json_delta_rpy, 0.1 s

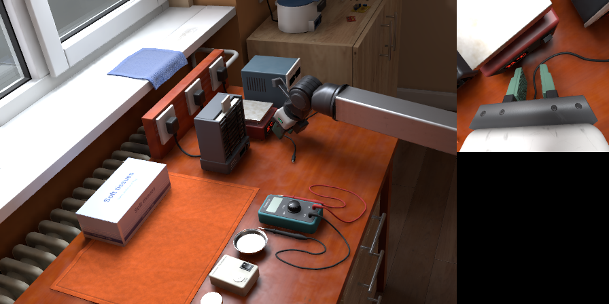R 1082 623 21, 53 18 -83, 32 -95 0, 27. Camera -109 1098 835, 80 -21 -56, -33 -94 -13

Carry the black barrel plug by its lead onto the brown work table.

{"arm": {"grip": 0.02}}
